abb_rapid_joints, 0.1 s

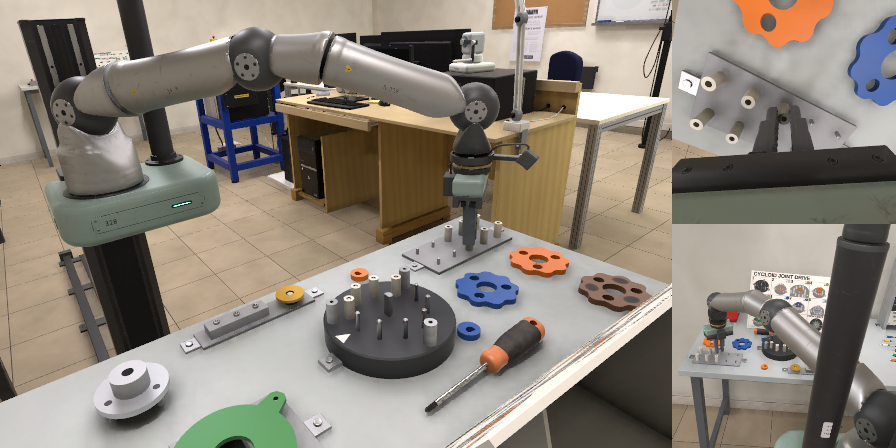R joints -38 73 10 37 -10 68 12, 593 480 34, 3 2 -100, 54 -84 0, 12. Torso joints 571. Base. Camera 1055 -118 389, -76 51 -40, 58 81 -6
MoveAbsJ [-38.1,73.3,9.7,37.1,-10.4,68.3,11.7], vmax, fine, tool0;
g_MoveTo 12.4;
Set_torso [571.2];
Set_base [0.0,0.0,0.0];

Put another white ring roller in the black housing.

MoveAbsJ [-38.1,72.3,9.8,37.0,-10.3,69.4,11.8], vmax, fine, tool0;
g_MoveTo 0.0;
Set_base [-0.1,0.0,0.0];
